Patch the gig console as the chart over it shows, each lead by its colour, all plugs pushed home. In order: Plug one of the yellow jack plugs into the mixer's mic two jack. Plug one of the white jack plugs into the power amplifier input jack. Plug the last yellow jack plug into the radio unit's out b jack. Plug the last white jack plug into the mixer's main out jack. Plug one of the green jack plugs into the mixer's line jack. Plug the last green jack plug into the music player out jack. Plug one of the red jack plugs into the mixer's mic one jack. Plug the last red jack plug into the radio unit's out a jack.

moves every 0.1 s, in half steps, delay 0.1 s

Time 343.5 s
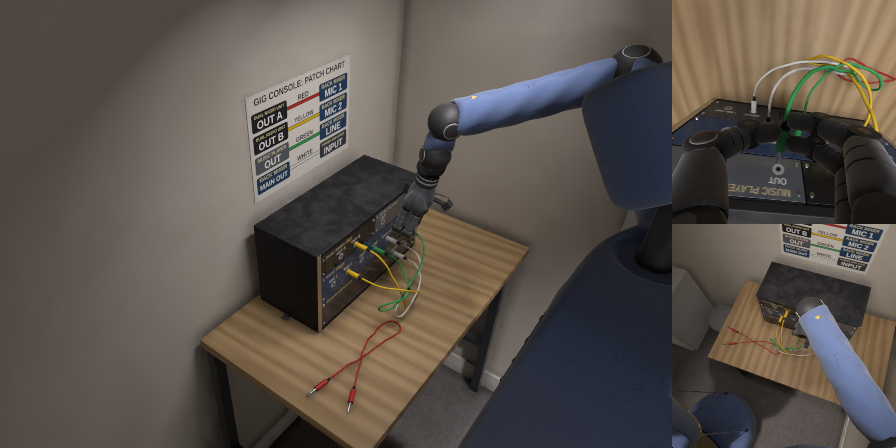C535 R552722553484598510447500415005t500485658i515512659m485512659e669603544

hold
hold
hold
R499498497500502500500
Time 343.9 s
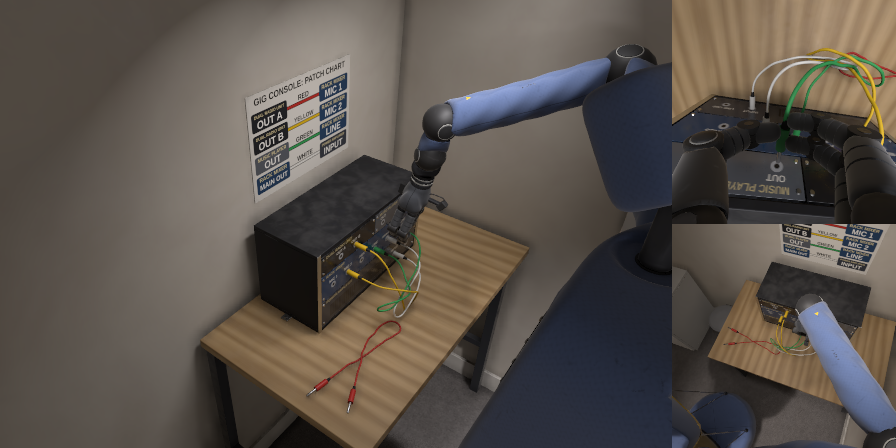C535 R550722554483598511447500415005t500485658i515512659m485512659e666603545

R494496500
R491494501500502500500
R490496503
R492496504
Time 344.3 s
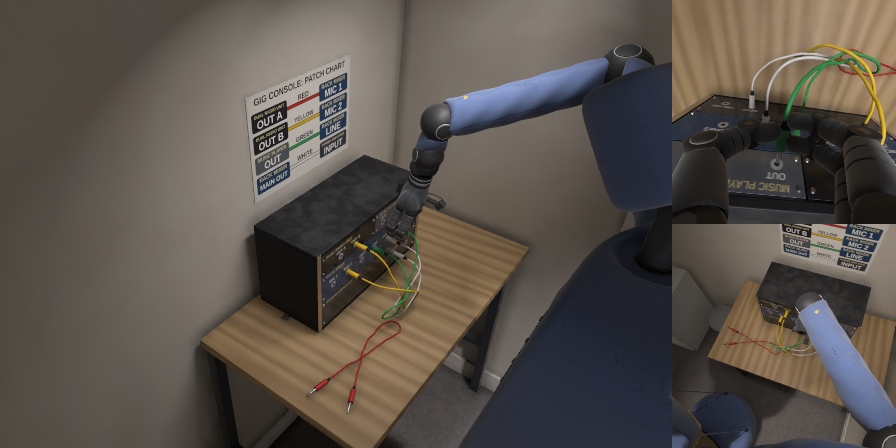C535 R549722554484598511446500416005t500485658i515512659m485512659e665603545

R492496505
R490496505
R490498505
R490496503
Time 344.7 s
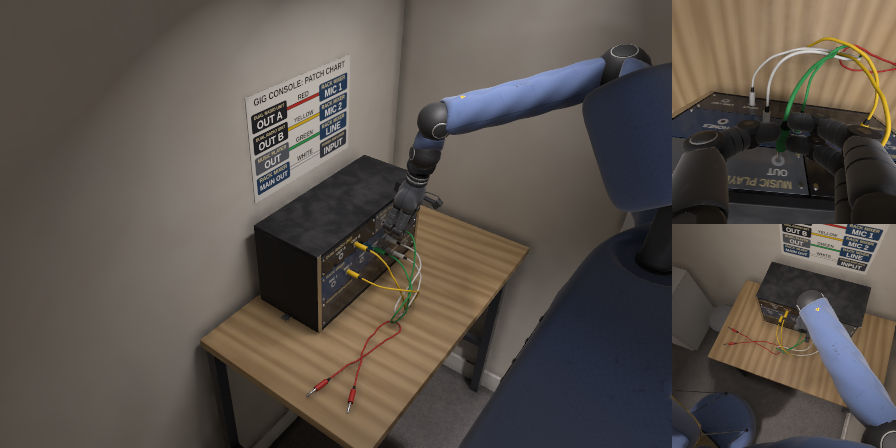C535 R547722556484598510446500416005t500485658i515512659m485512659e663603545

R490496503
R490496505
R490496505
R489496507
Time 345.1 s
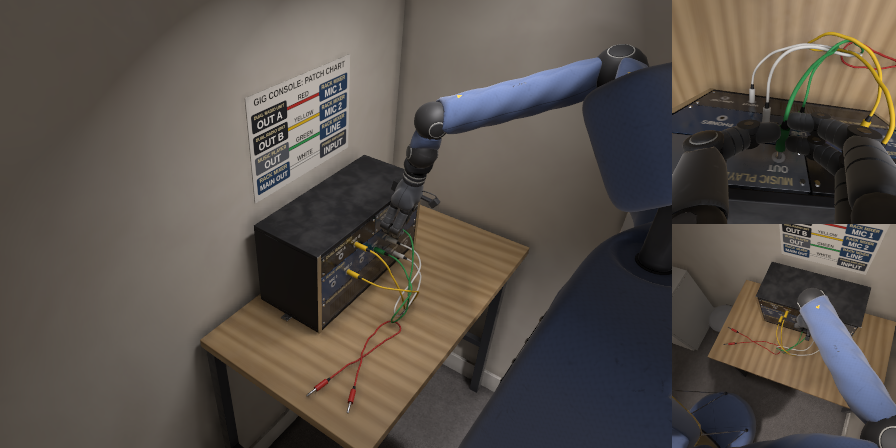C535 R546722557484598510446500416005t500485658i515512659m485512659e662603546

R487496506
R487496506
R487496506
R486496508
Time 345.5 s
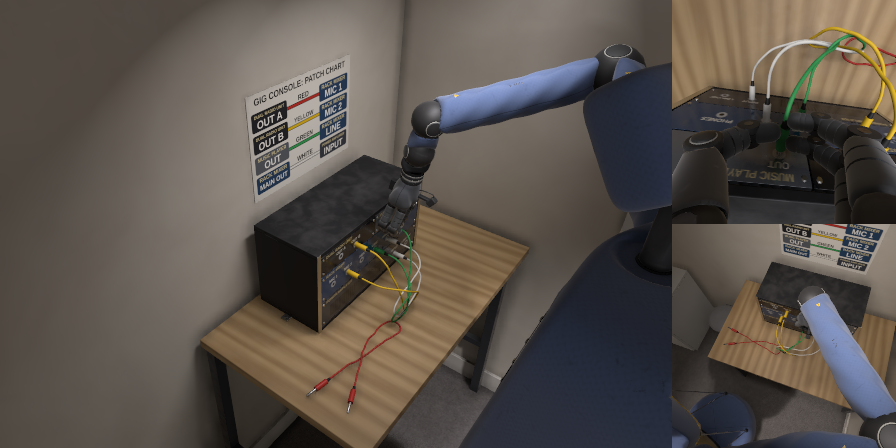C535 R544722558484598510446500416005t500485658i515512659m485512659e660603546

R484496509
R484496509
R484496509
R486496508
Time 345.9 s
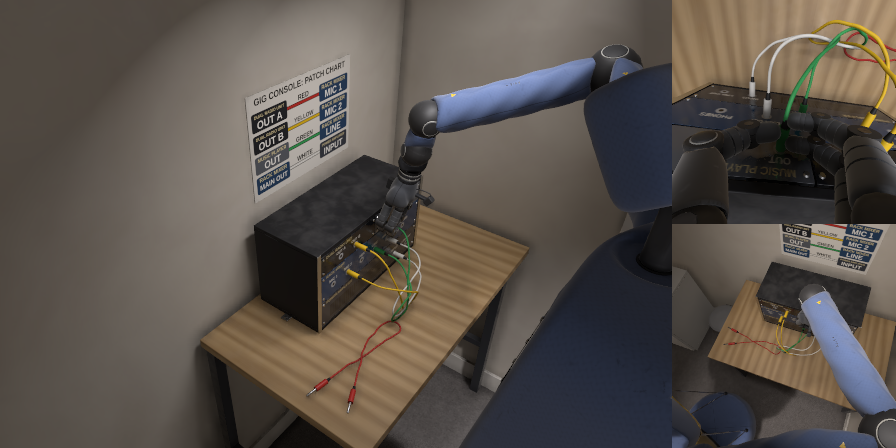C535 R542722560484598511446500416005t500485658i515512659m485512659e658604546

R488494504
hold
hold
R492494504499500502500t500516490i500487493m500487493
R496494500t500506496i500496497m500496497
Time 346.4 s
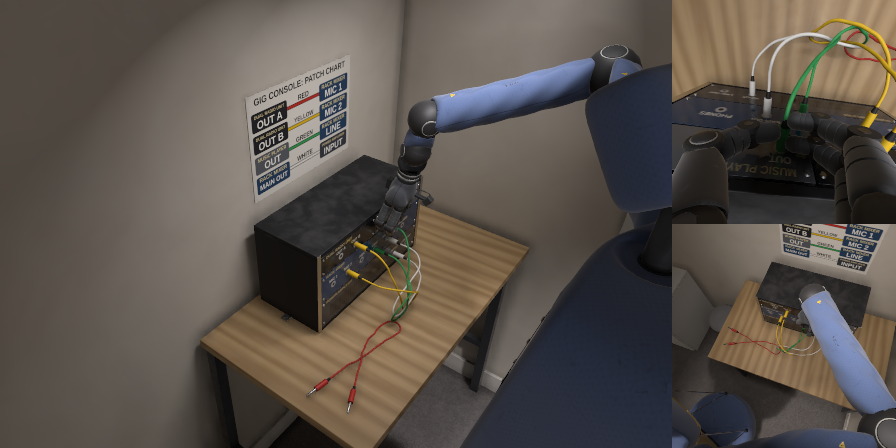C535 R542722560483598511446500416005t500485658i515512659m485512659e658604546

R496492499t500495501i500506500m500506500
Rt500491502i500510501m500510501
R497494497t500490502i500511501m500511501
Rt500493500i500507501m500507501
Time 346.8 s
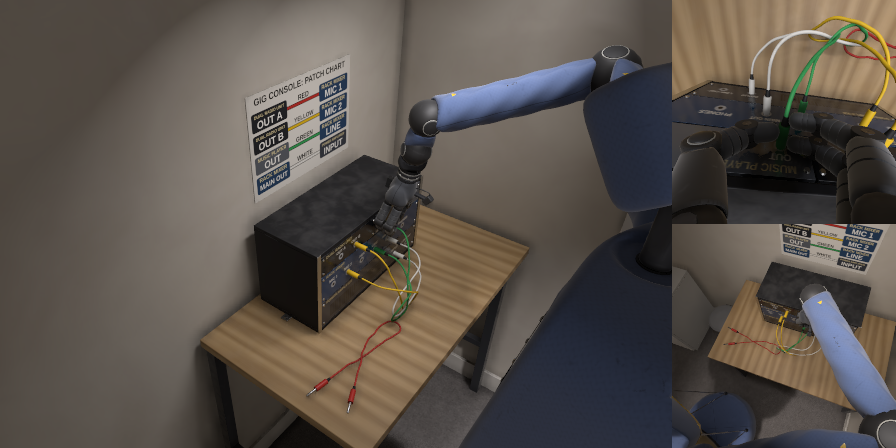C535 R541722560482598510446499416017t500479659i515519660m485518660e658604546

Rt500498499i500502500m500502500
hold
hold
hold
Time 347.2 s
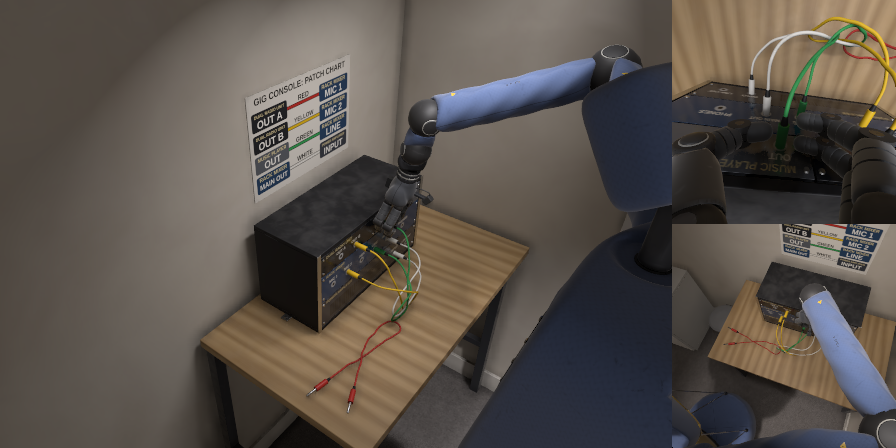C535 R542722560483598510446499416025t500475658i515523660m485523660e659604546

hold
hold
R501496496
hold
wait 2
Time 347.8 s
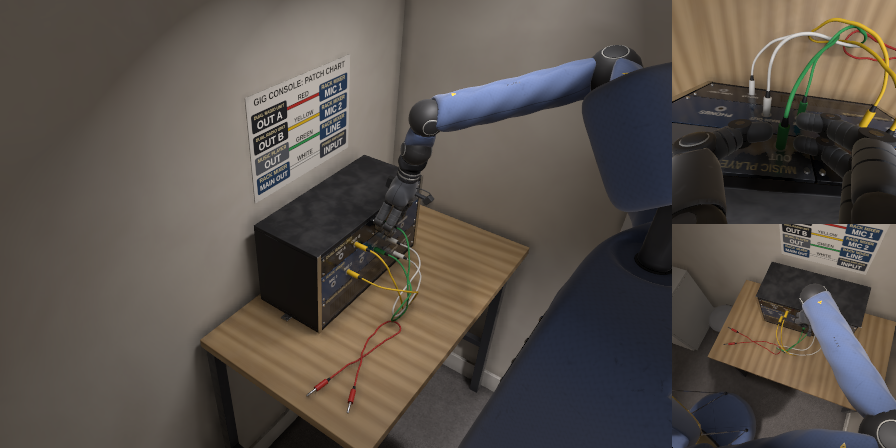C535 R542722560483598510446499416025t500475658i515523660m485523660e659604546

R508476490
R518454481502500501500
R522430457511492504500e542468486
R516422433521480508500e549462482
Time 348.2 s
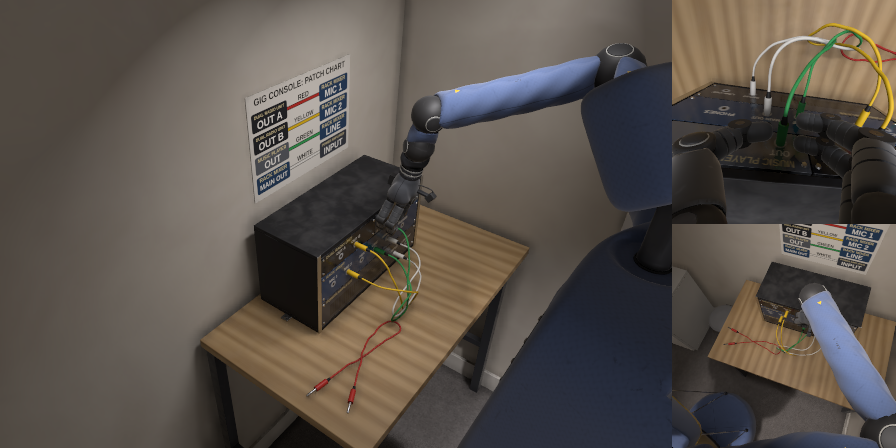C535 R543718558482598511446500416025t500476658i515523660m485523660e662602545

R498432408538464512500
R480456392551454512500
R465478382557448508500
R458494378554446503500e423480508
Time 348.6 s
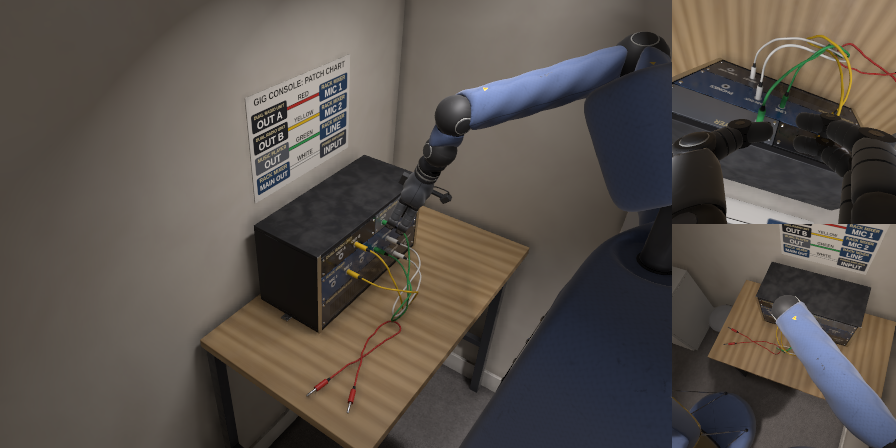C535 R544705542470591529466519408025t500476658i515523660m485523660e668595543

R457508375543444493500e393478507
R457518375533444485500e376484505
R457530380521444478500e378494502
R458540382512444473500e386502498
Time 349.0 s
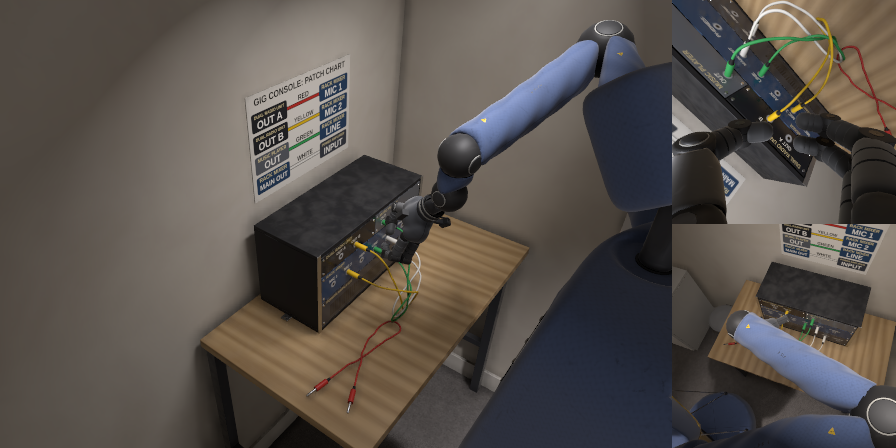C535 R535705517458580543504549413025t500476658i515523660m485523660e645589543

R461546387505444470500e399514497
R460552389499446468500e405524497
R460560394494446466500e412534497
R461568398491446467500e416546497
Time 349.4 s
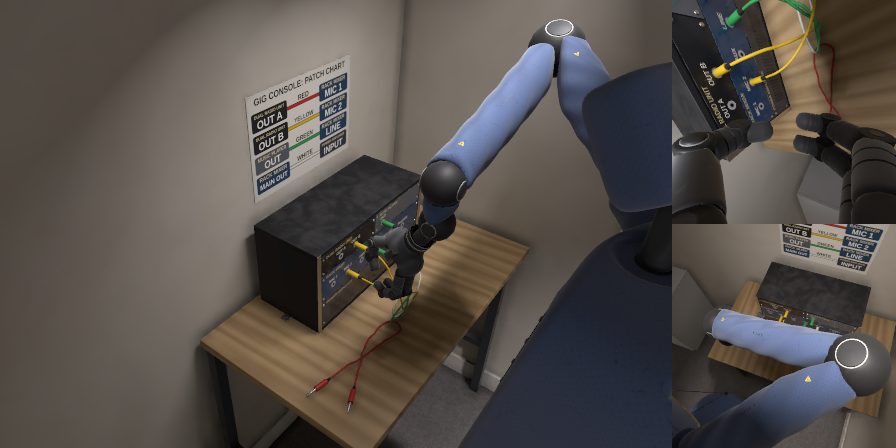C535 R527715494461586531547548426025t500476658i515523660m485523660e619590542

R463574403487446465500e423554499
R464578408481448465500e420562492
R464584412476450466500e422570490
R467588417476452468500
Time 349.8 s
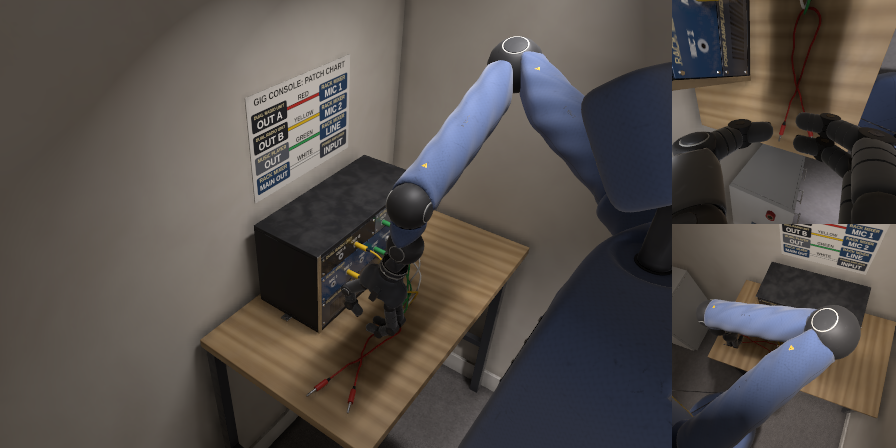C535 R518734471478597508584523451025t500476658i515523660m485523660e593602538

R471586429476458472500
R477580442480468480500
R487566465487482489500
R495550483493492495500
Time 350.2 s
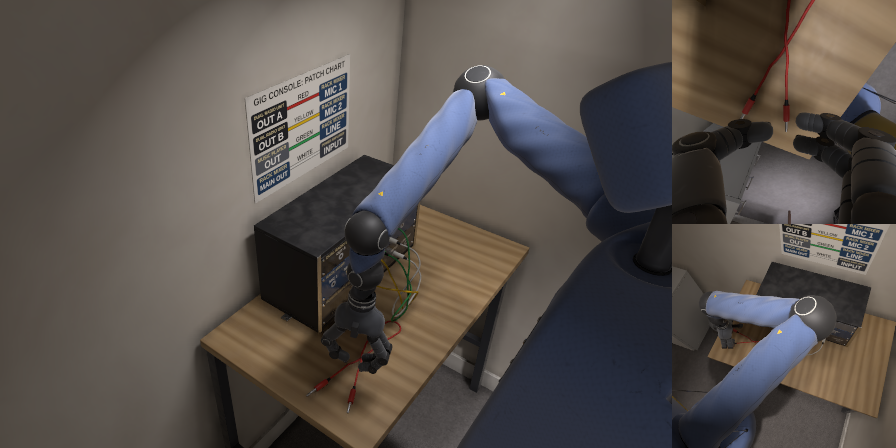C535 R514749458496600491596502473025t500476658i515523660m485523660e582614536

R500526496e502522505
R501508498499500502500e507508505
Re504498501
hold
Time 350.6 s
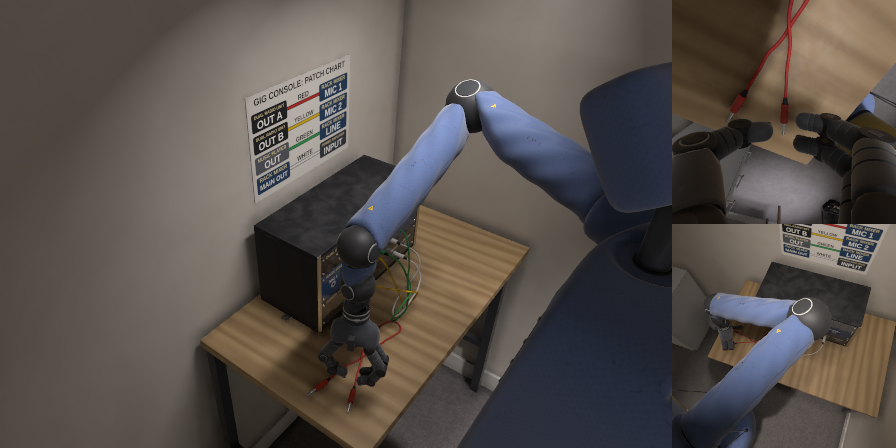C535 R513757456498599488597499477025t500476658i515523660m485523660e579620536

hold
hold
hold
R501514498
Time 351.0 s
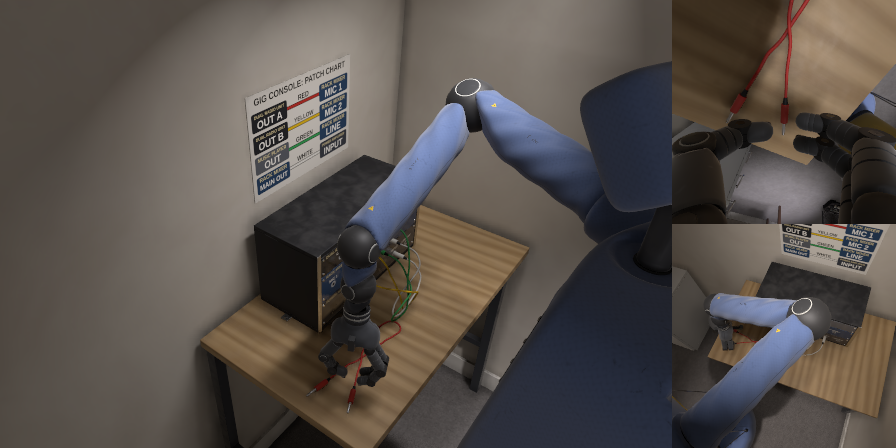C535 R513757456498599488597500477025t500476658i515523660m485523660e579620536

R503532499500498500500
R503548497
R501554496
R501552496
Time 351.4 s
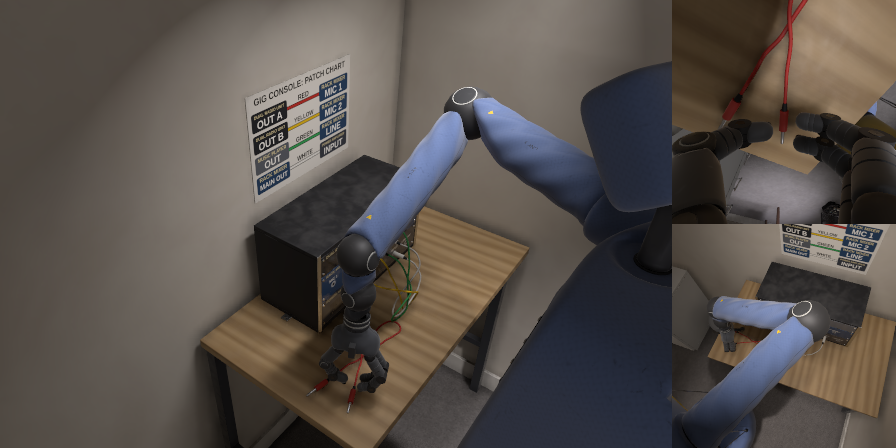C535 R514764456498599488597499478025t500476658i515523660m485523660e579625536

R501542498t500505500i500496500m500496500
R501526498499500502500t500506500i500495500m500495500
R501516498i500495500m500495500
R501508498t500504500i500495500m500495500
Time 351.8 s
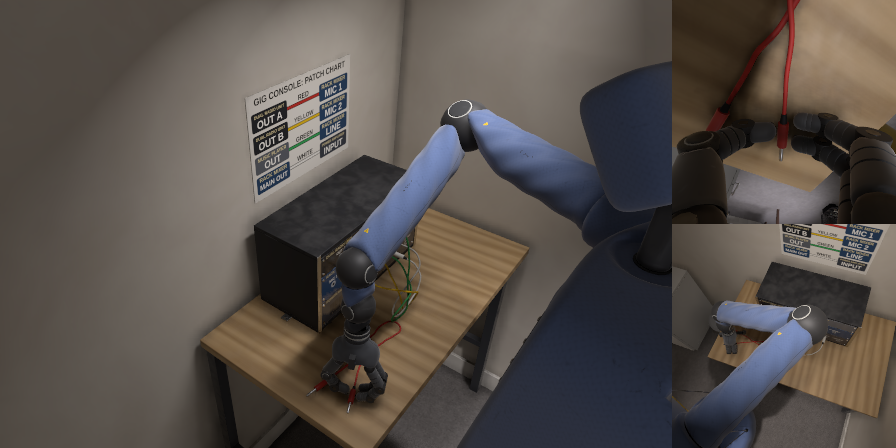C535 R514772456497599487597500478017t500480659i515519660m485519660e578632536

R499506497i500495500m500495500
Rt500503500i500496501m500495500
Rt500503500i500496501m500495500
Rt500498500i500497501m500501500
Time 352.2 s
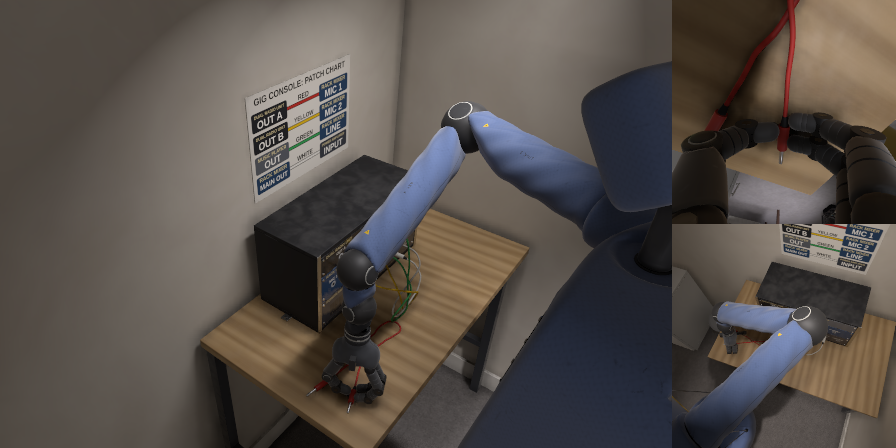C535 R514773456497599488597500478009t500483659i515514659m485514660e578633536

Ri500497502
Rt500506497i500497499m500494497
Rt500514492i500493496m500488494
Rt500519488i500489493m500484491
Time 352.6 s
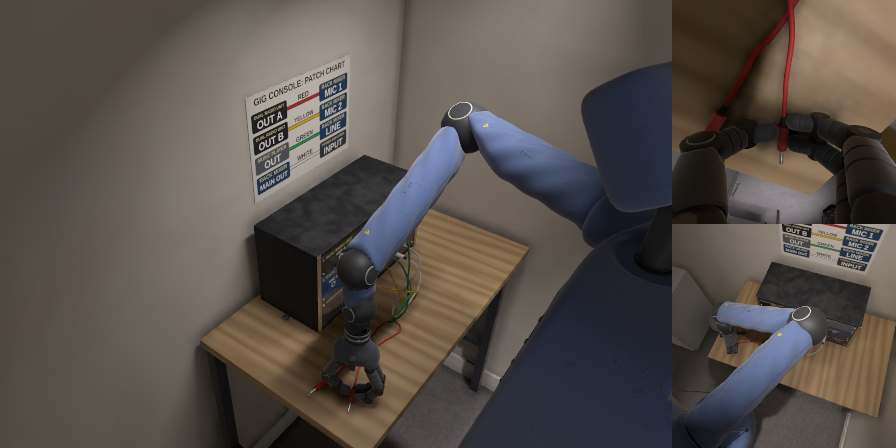C535 R514773456497599488597500478007t500483658i515512658m485513660e578633536

Ri500488494m500485492
Rt500516490
hold
R499498497m500484492
R499478497t500517490i500487494
R500454500501504503500e511464504
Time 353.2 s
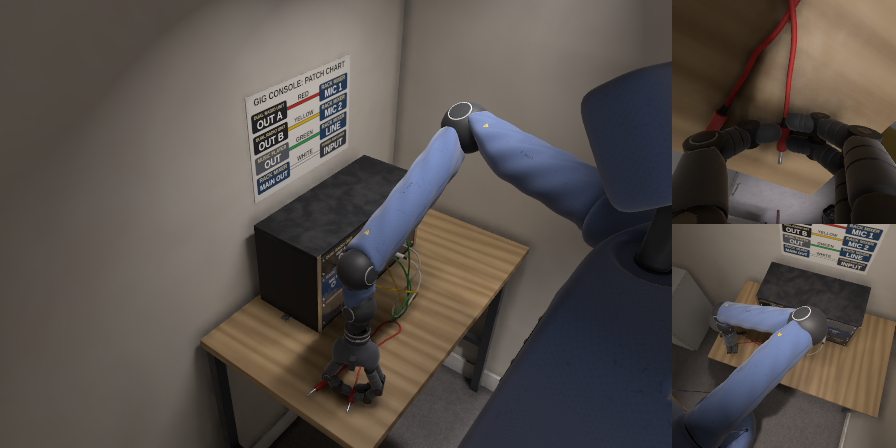C535 R514773456497599488597500478004t500485657i515511658m485513660e578633536

R505432510510518514500
R509424521520534527500
R512434530522546538500
R513448535521550546500
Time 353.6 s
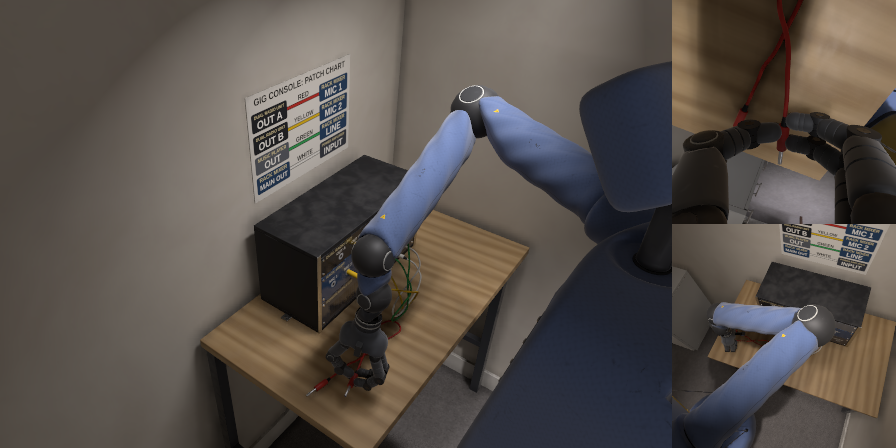C535 R514760460483599498591515462004t500486658i515511659m485513660e583624538

R511456538516554549500e546504519
R509458540510558548500e533508514
R506460541499562544500e535510515
R504462540489564541500e538510514
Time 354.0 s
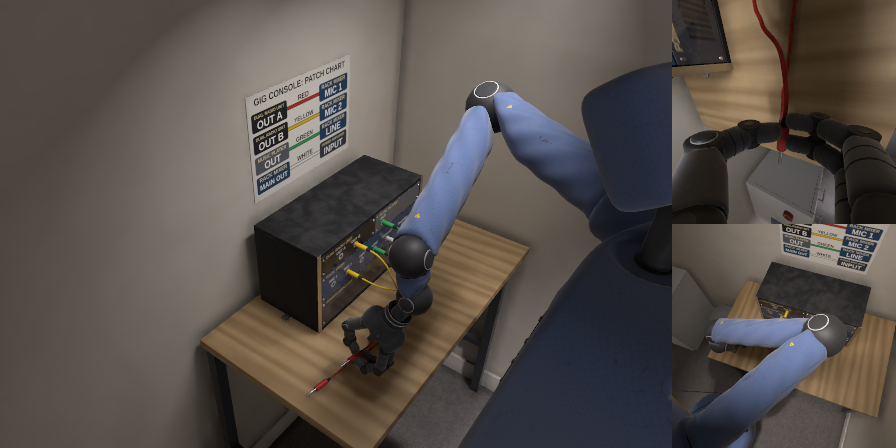C535 R516750469455587519560545434004t500486658i515511659m485513660e592623542

R502464541479564533500e539500515
R499466542472564524500
R498470546465564515500
R499474549459564506500
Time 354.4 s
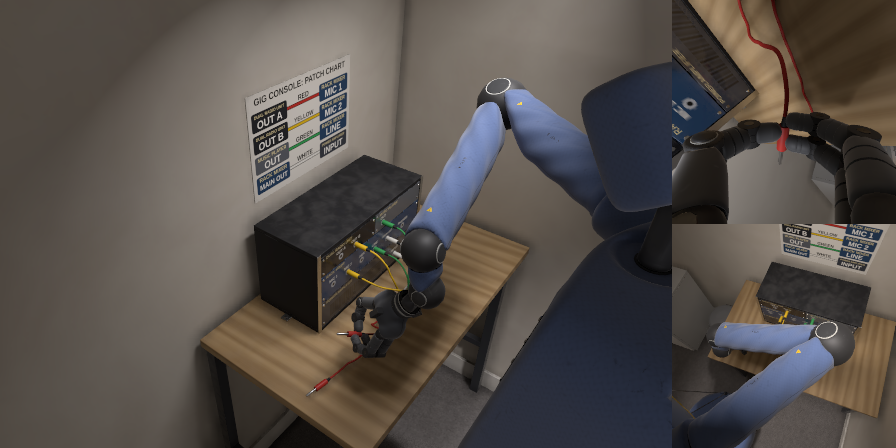C535 R516742480449582528507536407004t500486658i515511659m485513660e602621545

R504476553459562495500e558460511
R507480556459560485500
R506486558458558474500
R507492562459554468500
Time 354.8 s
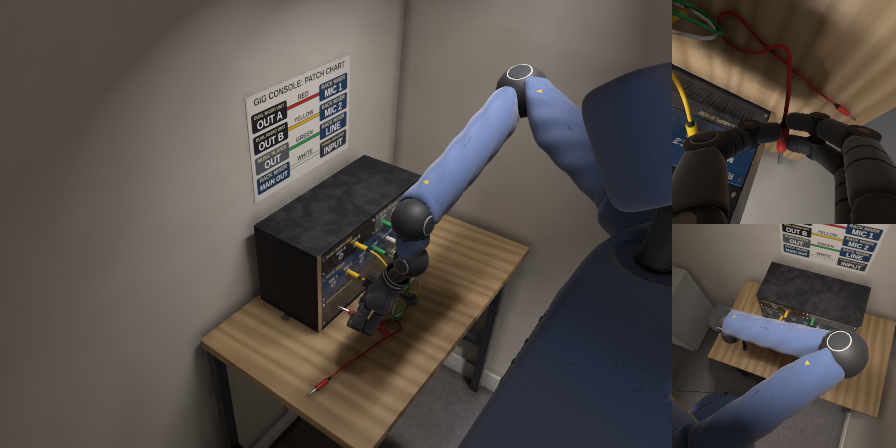C535 R518739490464591522471512405004t500486658i515511659m485513660e609615546

R499496566465548468500
R490500569474538471500e496494499
R481504557487522482500e488500498
R478506543496508492500e488504498
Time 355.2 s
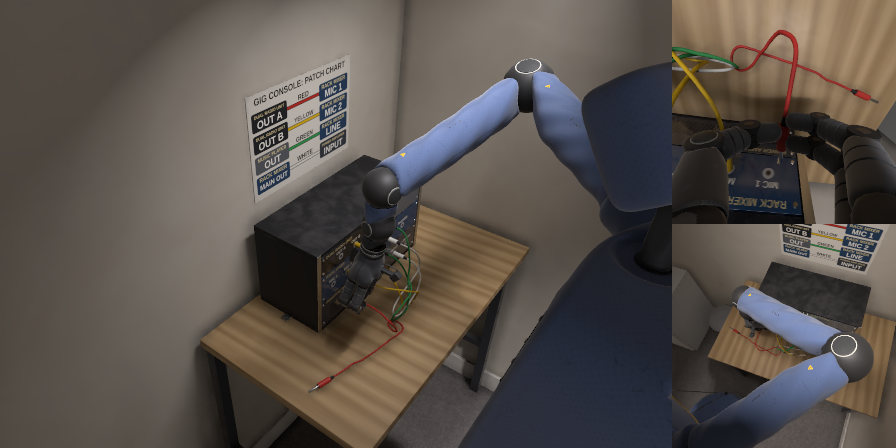C535 R517740504489599508444500417004t500486658i515511659m485513660e613612546

R486504520501502498500
R493498506
R499496497
hold
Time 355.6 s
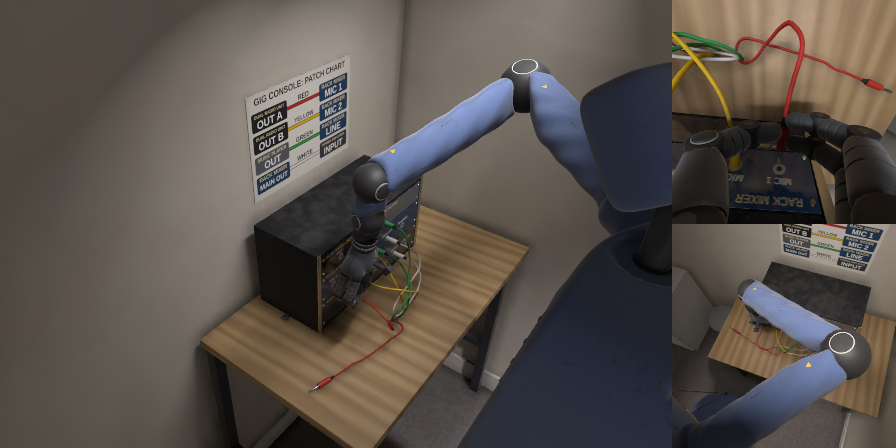C535 R515741508490599507442500418004t500486658i515511659m485513660e611612546

R499498497
R496500500500500500500
R493500502498500499500
R490500503
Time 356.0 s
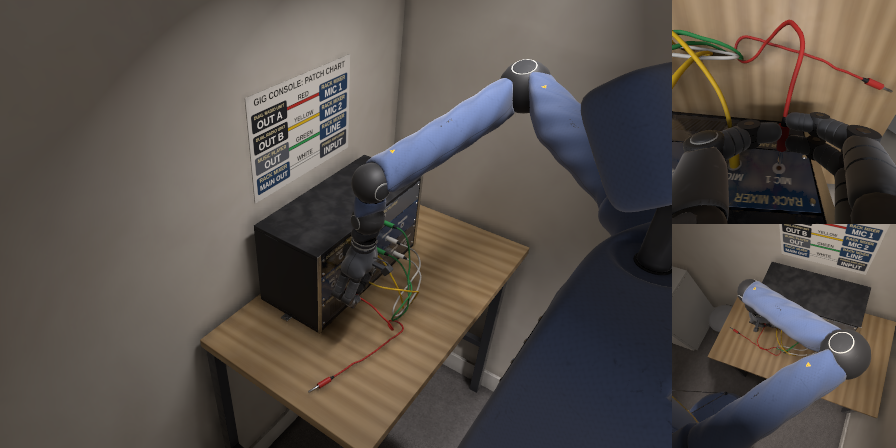C535 R515741508490599507442500418004t500486658i515511659m485513660e611612546

R490498505
R490498503
R492498504
R492498504
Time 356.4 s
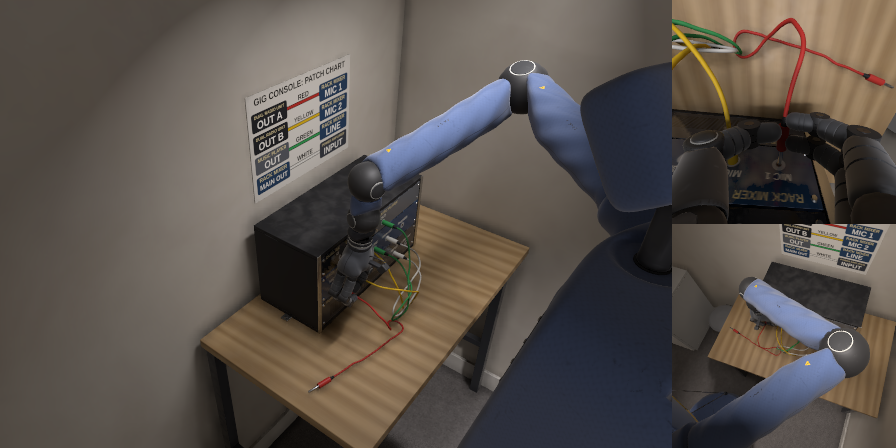C535 R512741510491599506442500418004t500486658i515511659m485513660e610613546

R490496505
R490498505
R490498505
R492498504
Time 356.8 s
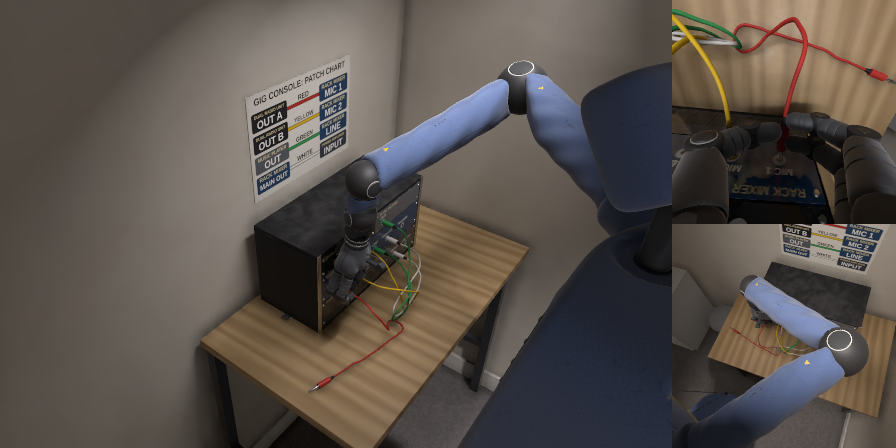C535 R511741511491599506442500418004t500486658i515511659m485512660e609613545

R490498505
R487498506
R486498508
R487498506
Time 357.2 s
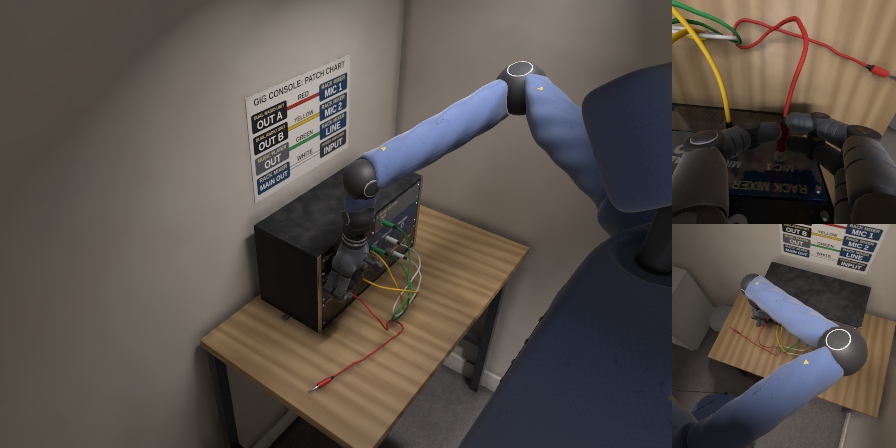C535 R509741512491599506442500418004t500486658i515511659m485512660e608613545

R486498508
R484498509
R481498510501500503500
R483498511
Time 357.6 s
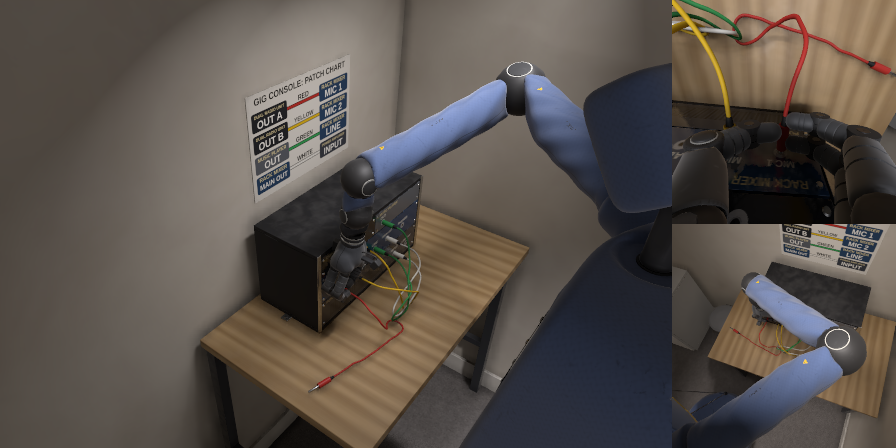C535 R508741514490599506443500418004t500486658i515511659m485512660e607613545

R484496509
R485498507
R484496509502500501500
hold
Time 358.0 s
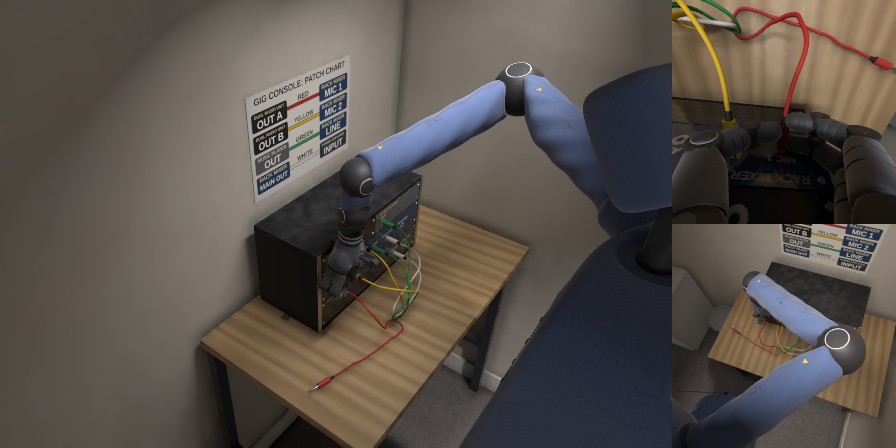C535 R507741515490599507443500418004t500485658i515511659m485513660e607614545

hold
hold
R490496505t500516490i500488494m500486492
R493496502t500506496i500497498m500495496
R496496500t500494500i500508500m500506499
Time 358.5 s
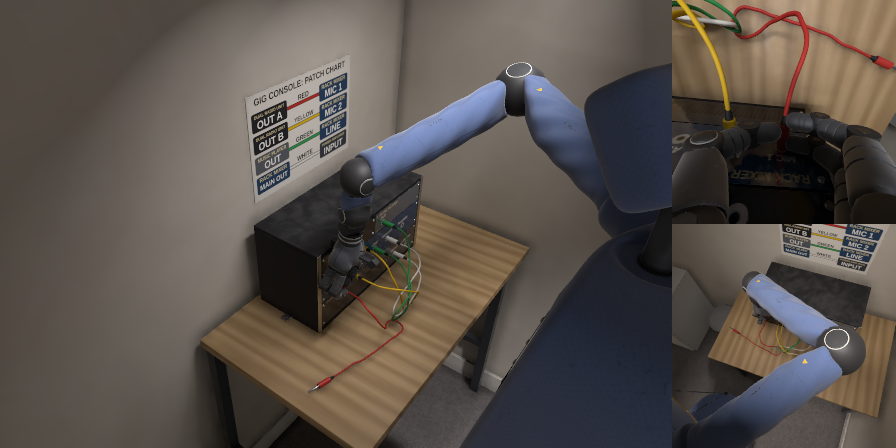C535 R507741515489599507443500418004t500485658i515511659m485513660e607614545

R496496499t500490502i500511501m500510500
Rt500490502i500512501m500511501
R502496494t500493501i500507501m500507501
Rt500498500i500502501
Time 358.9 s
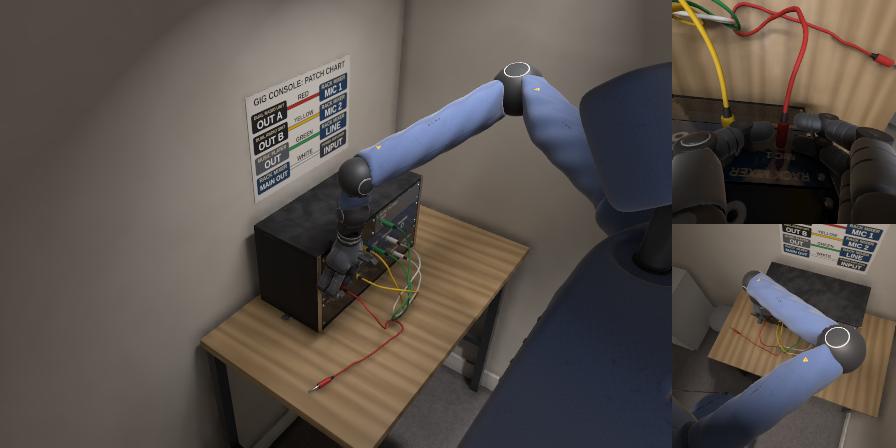C535 R506741515489599507443500418025t500475659i515523660m485523660e607614545

hold
Rt500501500m500499500
hold
R501488492
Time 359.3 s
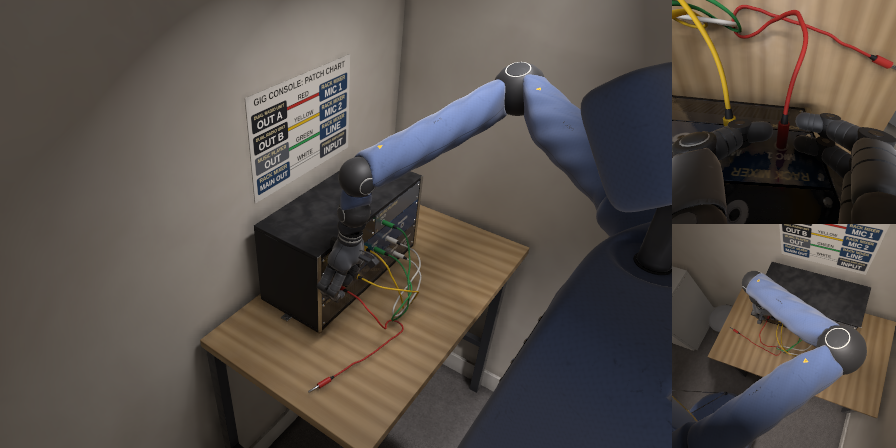C535 R506740515489599507443500418025t500476659i515523660m485523660e607613545

R506466483
R511446466504496506500
R510434444512486515500e528462500
R503452429522476527500e523472500
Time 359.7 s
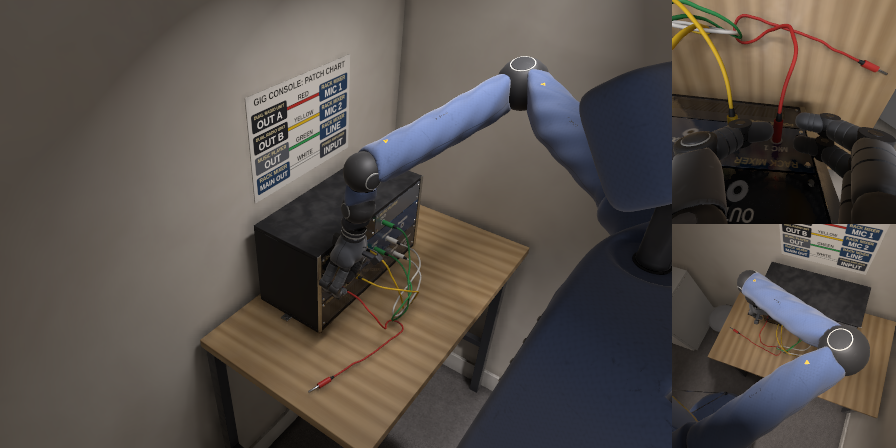C535 R508733510486599509444500417024t500476659i515523660m485522660e609610545

R492486424534466536500e506492500
R485516424541460539500e487518501
R480532422544452536500e464544499
R481540418547444524500e454558498
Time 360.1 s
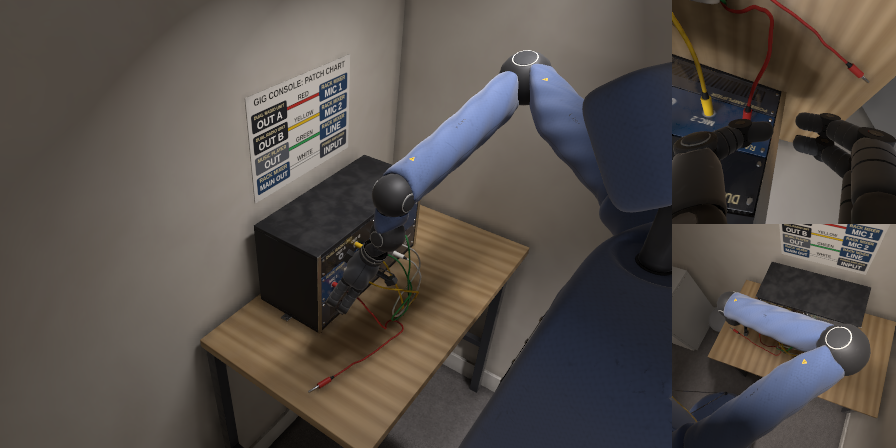C535 R505731496459588525466510407024t500476659i515523660m485522660e609607544

R485546420543438505500e443560494
R489548421535436487500e448538489
R486542429518438468500
R482538434502442454500e462514488
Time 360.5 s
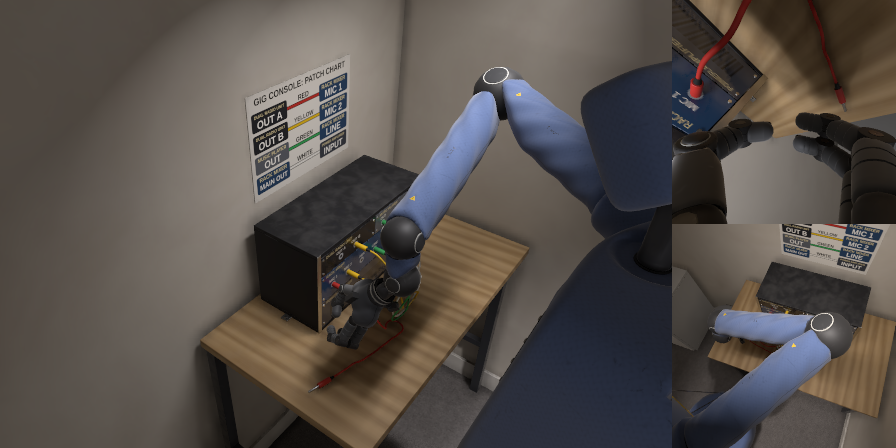C535 R502742478449583524515536408024t500476659i515523660m485522660e592615541

R477528440489446445500e477546498
R479530447478452443500e469546493
R480534456473460447500e453534483
R483538466475470457500
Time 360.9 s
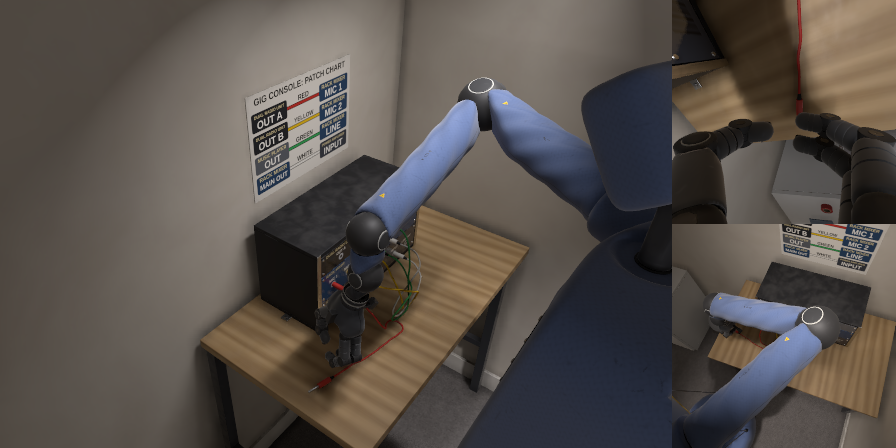C535 R499748468475597503552516416024t500476659i515523660m485522660e587621539

R489540479484482475500
R497538490
R501522496
hold
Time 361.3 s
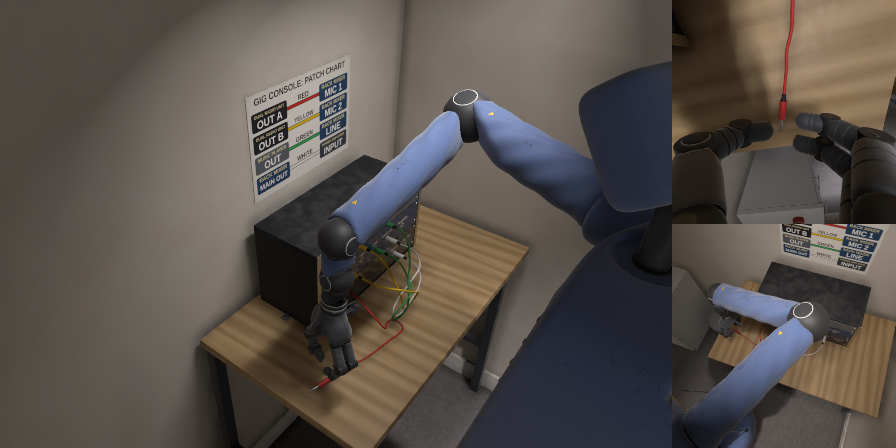C535 R497756464491599492563500422024t500476659i515523660m485522660e579626536

hold
hold
hold
R502514501
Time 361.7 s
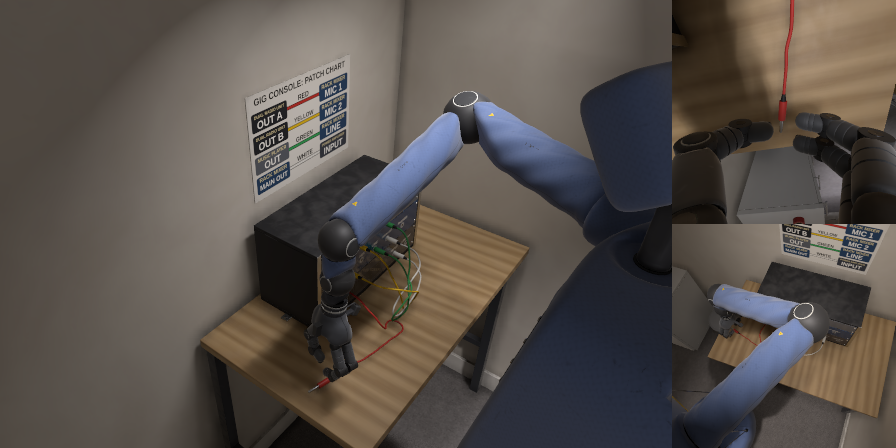C535 R497757464490599492563500422024t500476659i515523660m485522660e579627536

R505532504500502500500
R505550504
R504556501499502502500
R502552501e499538502
